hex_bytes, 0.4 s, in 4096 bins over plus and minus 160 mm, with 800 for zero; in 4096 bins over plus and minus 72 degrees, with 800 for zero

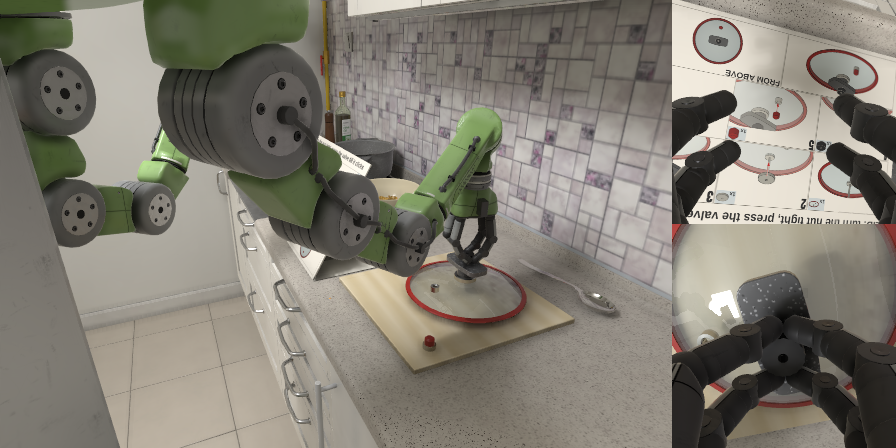R 262 425 819, 0 100 1, 99 0 13, 0, tips 19 -8 146, 18 8 146, -18 9 147, -18 -8 146. L -198 296 1046, 39 88 27, -58 0 82, 60, tips 18 38 146, 18 -38 146, -18 -38 146, -18 38 146. Base. Camera 1429, -1 39 92, 100 3 0

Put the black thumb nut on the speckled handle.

7FF80A803802801728F278007BE8048008407FF8008447F28007C380680080080080080080085D800800800800800800800800800800800800800800800
